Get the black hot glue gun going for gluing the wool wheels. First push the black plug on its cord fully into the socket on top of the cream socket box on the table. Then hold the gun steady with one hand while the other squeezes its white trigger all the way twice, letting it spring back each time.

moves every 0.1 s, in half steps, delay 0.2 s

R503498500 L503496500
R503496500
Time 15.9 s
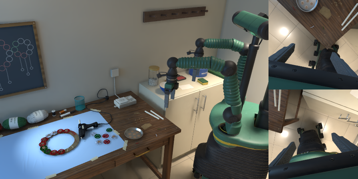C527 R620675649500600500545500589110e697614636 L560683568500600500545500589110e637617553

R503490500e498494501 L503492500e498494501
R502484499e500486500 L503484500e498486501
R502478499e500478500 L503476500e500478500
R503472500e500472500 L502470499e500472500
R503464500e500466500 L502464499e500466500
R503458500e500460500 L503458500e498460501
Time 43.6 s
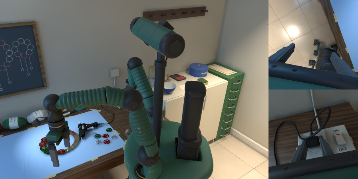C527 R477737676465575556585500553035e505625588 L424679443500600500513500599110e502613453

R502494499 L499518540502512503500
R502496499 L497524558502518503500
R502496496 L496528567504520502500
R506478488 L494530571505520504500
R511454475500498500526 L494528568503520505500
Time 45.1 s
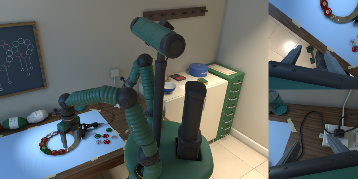C527 R467724649452579537556495583082e519614572 L420700491495599509557496582070e497614460

R457502435497462492500 L494528571505520504500
R457502435497462492500 L495528569505520504500
R455500434498462494500 L495528569505522504500
R457500432498462494500 L495528569503522505500
R458500434497462492500 L495528569503520505500
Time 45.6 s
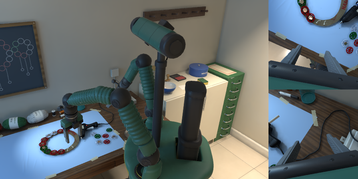C527 R454725633448583518523494597082e517614571 L418709510494599512571496570070e489617465

R458502437497462492500 L495528569506520505500
R458502437498462494500 L497528568505520504500
R458500434498462494500 L496528571505520504500
R458500434498462494500 L495528569503520505500
R459500436497462492500 L495528569503520505500
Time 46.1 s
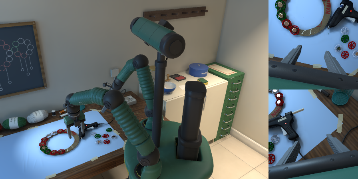C527 R443726616451587499488495599082e513615570 L417717529494598517583496555070e481623472

R459500436497462492500 L495528569505520504500
R459502436498462494500 L495528569506520505500
R464510439498464494500 L495528569505520507500
R469520446498468494500 L497526568503520505500
R481532467500482497500 L495526569505520504500
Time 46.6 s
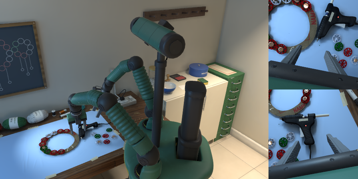C527 R432728599460590481455499589082e506617571 L415725547494598521592498539070e473632481

R492536486500492500500 L497526568505520504500
R500522497 L499522557503516505500
L498516543503512505500
R503496498 L499508523504508502500
hold
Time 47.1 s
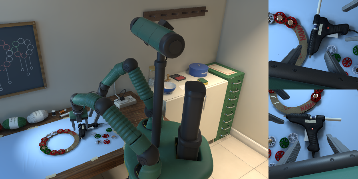C527 R428735594465591476444500583082e498621573 L414733565495597524597500522070e467644491

hold
hold
hold
L502496499
R500500497 L502500499500500500492
R497512492500502500500 L501518504
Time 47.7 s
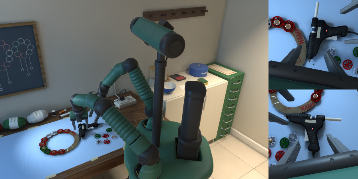C527 R428735594465590476444500583082e499621573 L413734567495597526598500520070e467646492

R493526490 L501540512500502500500
R489538488 L499550516
R486542488500502500500 L499550516
R489534488 L501538512
R492526489 L502526506
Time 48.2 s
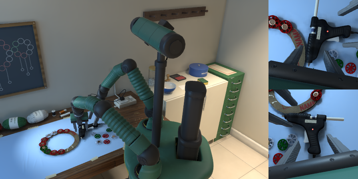C527 R427740592465591476445501584082e495624575 L413741569496597525598499519062e465651495

R494520492 L501510502
R495514493
R497506495 L500498497
hold
R502496499
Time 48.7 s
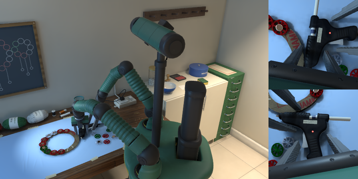C527 R424748590465591476446501584082e491627577 L413748571496597525598499519062e464655497

R502496499500502500492 L502496499500502500460
R502496499 L502496499500502500460
L502496499500500500460
L502496496501500502460
L502496496501500502490
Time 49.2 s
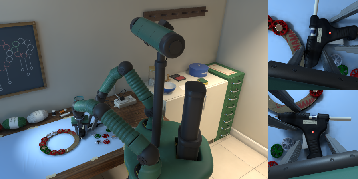C527 R424749590465591477446501584074e491627577 L413748571496597525598499518047e464656497

L502496499500500500490
L502496499500500500490
hold
hold
hold
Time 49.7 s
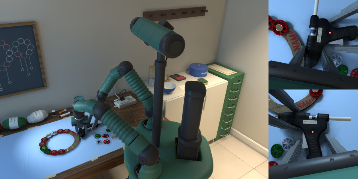C527 R424749590465591477446501584074e491627577 L413748571496597526598500519047e464655497

hold
hold
hold
L502492496
hold
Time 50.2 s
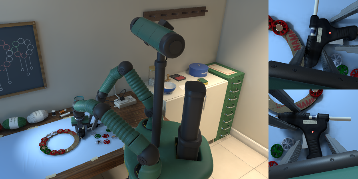C527 R424749590465591477446501584074e491627577 L413748571495597526598500519047e464655497

hold
hold
R502496499501500502496
hold
R502496499500500500496
hold
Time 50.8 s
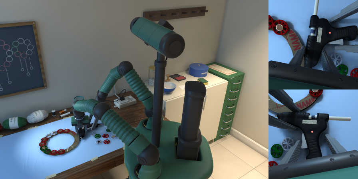C527 R424749590464590477446500584070e491627577 L413747571495597525598500519047e464655497

R502496499502500499496
hold
R501496502501500502496
hold
hold
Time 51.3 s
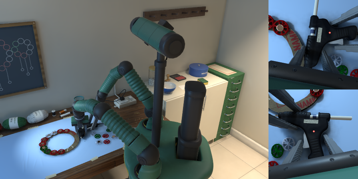C527 R424749590465591477446501584063e491627577 L413747571495596526598500519047e464655497

R500496500500500500496
R500496500500500500496
R500496500503500500506
R500496500503500500506
R500496500501500502506
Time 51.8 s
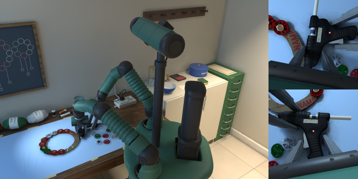C527 R424749590465591476446501584060e491627577 L413747571495597526598500519047e464655497

R500496500501500502506
R500496500500500500506
R500496497500500500506
R500496497501500502506
R500496497501500502506
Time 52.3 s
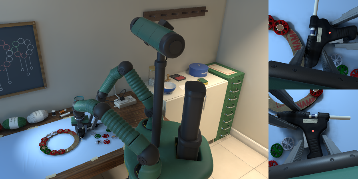C527 R424749590465591477446501584057e491627577 L413747571495597526598500519047e464655497

R500496497500500500506
R500496497500500500506
R500496497498500501506
R500496497500500503506
R500496497501500502506
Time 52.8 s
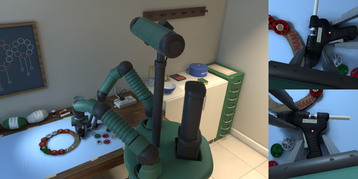C527 R424749590465591477446500584054e491627577 L413747571495597525598500519047e464655497

R500496497500500500506
R500496497500500500506
R500496497
hold
R502496496500500500506
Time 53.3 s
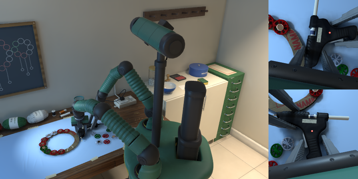C527 R424749590465591477446500584052e491627577 L413747571495597525598500519047e464655497

hold
hold
hold
hold
hold
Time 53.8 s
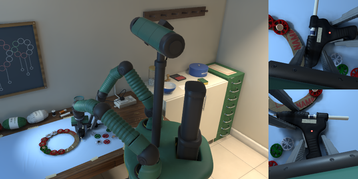C527 R424749590465591477446500584050e491627577 L413747571495597525598500519047e464655497

hold
hold
hold
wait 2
R501496494498498501524
hold
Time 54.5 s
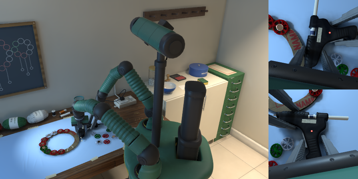C527 R424749590465591477446500584050e491627577 L413747571495597525598500519047e464655497

R500496500501500502500
hold
hold
hold
R503496498500500500496
hold
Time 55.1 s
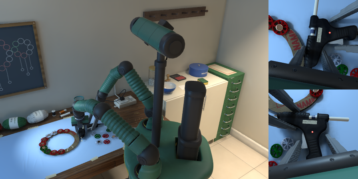C527 R423749590464591477446500584074e491627577 L413747571495597525598500518047e464655497

R502496499500500500496
hold
R500496500500500500496
hold
R501496502501500502496
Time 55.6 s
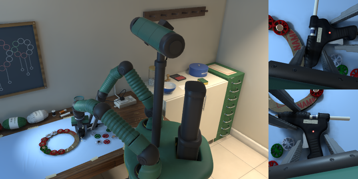C527 R424749590465591477446501584067e491627577 L413747571495597526598500519047e464655497

hold
R500496500503500500496
R500496500
R500496500501500502496
R500496500501500502506
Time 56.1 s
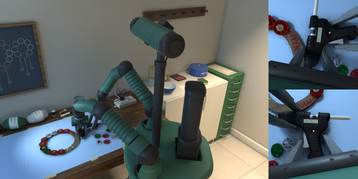C527 R424749590465591477446501584061e491627577 L413747571495596526598500520047e464655497

R500496500500500500506
R500496500500500500506
R500496500501502502506
R500496500501502502506
R500496497500500500506
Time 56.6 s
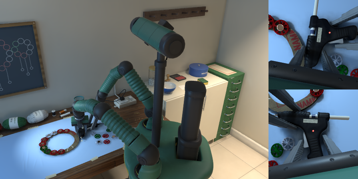C527 R424749590465591476446501584058e491627577 L413747571495597526598500519047e464655497

R500496497500500500506
R500496497501500502506
R500496497501500502506
R500496497500500500506
R500496497500500500506
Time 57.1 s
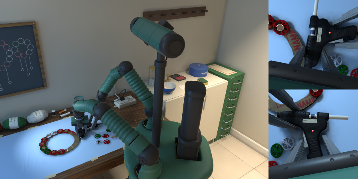C527 R424749590465591477446500584055e491627577 L413747571495597526598500519047e464655497

R500496497500500500506
R500496497500500500506
R500496497500500500506
R500496497500500503506
R499496496500500503506
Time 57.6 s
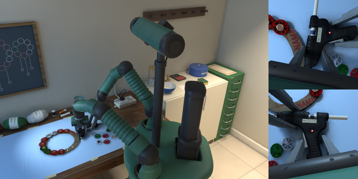C527 R424749590465591477446500584053e491627577 L413747571495597525598500519047e464655497

R501496494500498500506
R501496494
hold
hold
hold
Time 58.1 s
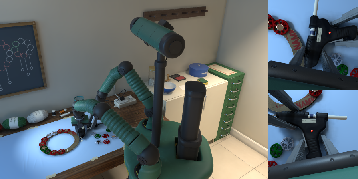C527 R424749590465591477446500584050e491627577 L413747571495597525598500519047e464654497

hold
hold
hold
hold
hold
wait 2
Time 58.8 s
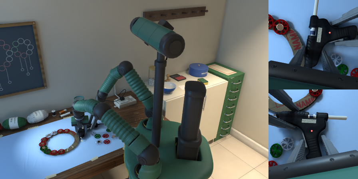C527 R424749590465591477446500584050e491627577 L413747571495597525598500519047e464655497

hold
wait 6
R501496494498500501524
hold
hold
hold
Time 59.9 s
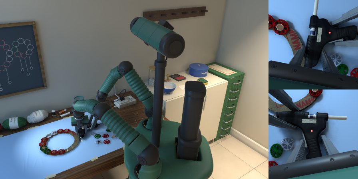C527 R424749590465591477446501584058e491627577 L413747571495597525598500519047e464655497

hold
hold
hold
hold
L500494497500500500519
hold
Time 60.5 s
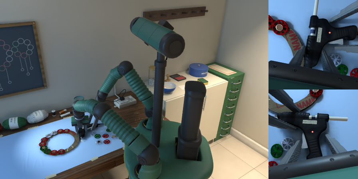C527 R424749590464590477446501584074e491627577 L413747571495597525598500518047e464655497

R502496499 L503496498
hold
hold
hold
R506484501 L501484494
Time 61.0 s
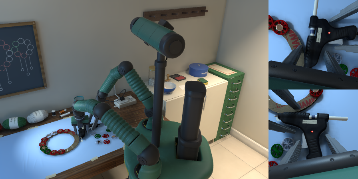C527 R424749590464590477446501584074e491627577 L413747571495597525598500518066e464655497

R515464507 L502462489
R526440513503500500536 L506436481500500500540
R538420519 L508416470500500500540
R545410525500498500500 L509406461500500500539
R551414530 L512406455
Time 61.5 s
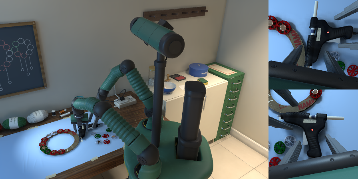C527 R426742592464591477446500584079e495624575 L413740569495597525598500519071e465650495

R547428528 L510420459
R537446521 L507442465
R522466514 L505466479
R511484505 L503484490
hold
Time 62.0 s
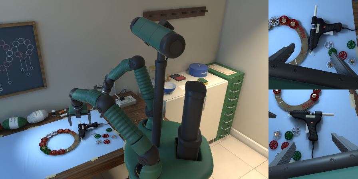C527 R437723599464590477446500584110e509616570 L415720559495597526598500519110e471637485

hold
hold
hold
hold
hold
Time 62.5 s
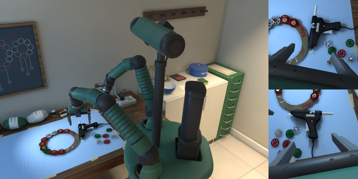C527 R439721600464591477446500584110e510616570 L415718558495597525598500519110e471636485

hold
hold
hold
hold
hold
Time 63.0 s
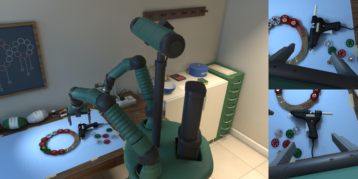C527 R439721600464591477446500584110e510616570 L415718558496597525598500519110e471636485

done
